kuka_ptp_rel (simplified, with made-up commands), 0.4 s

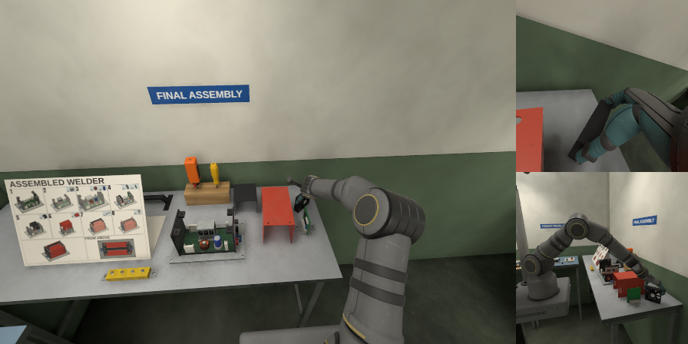R joints 30 46 31 92 -86 27 114, 632 -82 69, 26 23 -94, 66 -75 0, 81, tips 12 -10 103, 18 86 105, 3 81 105. Torso joints 581. Base. Camera 25 153 713, 77 -5 -64, -7 -100 0

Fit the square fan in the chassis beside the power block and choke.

PTP_REL {A1 1.04, A2 -1.67, A3 1.44, A4 0.07, A5 3.46, A6 0.87, A7 -3.58}
GRIP(65.8)
